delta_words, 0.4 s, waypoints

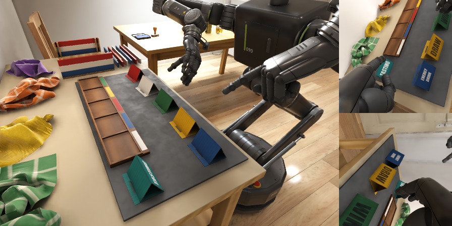R 38 300 657, -63 70 -34, 48 1 -88, 96, tips 15 -12 123, 21 104 125, 4 106 125, -13 107 122, -28 103 103. L 216 214 332, 8 100 -2, 98 -9 -20, 0, tips 26 -83 87, 27 -144 97, 5 -40 64, -10 -38 58, -21 -38 54. Base. Camera 1162, 1 58 81, 100 -2 0

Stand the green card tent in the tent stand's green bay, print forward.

R right 1 down 50 away 1 tipaway 0t500501501i500502500m500500500r500500500l500501499 L right 0 tipaway 0t500500500i500500500m500500500r500501501l500500500 B500500500
